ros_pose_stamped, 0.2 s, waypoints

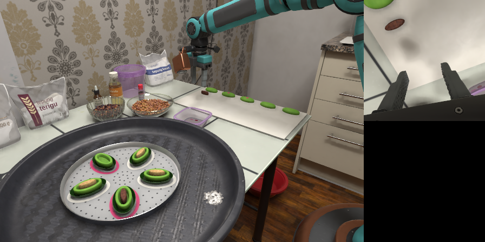R 797 -250 98, 0 1 -100, -93 37 1, 54. Camera 343 678 449, 45 -76 -46, -87 -50 -2
pose: {position: {x: 0.7971, y: -0.2499, z: 0.0982}, orientation: {x: 0.563, y: -0.827, z: -0.003, w: 0.000}}
gripper: {position: 0.0537}

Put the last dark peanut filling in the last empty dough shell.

pose: {position: {x: 0.8031, y: -0.3141, z: 0.0906}, orientation: {x: 0.622, y: -0.783, z: -0.001, w: 0.004}}
